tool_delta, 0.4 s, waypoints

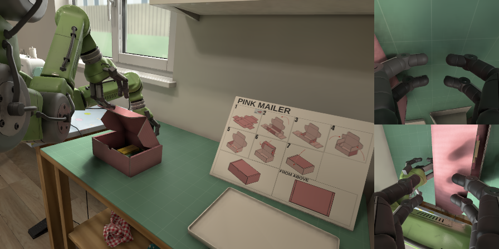R -227 189 730, 31 87 39, -54 49 -68, 46, tips 18 -31 147, 18 31 146, -18 30 147, -18 -31 147. L -132 398 872, 31 95 -7, 58 -13 80, 23, tips 19 19 131, 18 -19 130, -18 -19 131, -18 19 130. Base. Camera 417, 3 33 94, 100 -9 0

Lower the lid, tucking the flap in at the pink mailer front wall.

R501528523497500499501t500500500i500500500m500501500r500500501 L500500500500500500499t500500500i500500500m500500500r500500500 B500500500
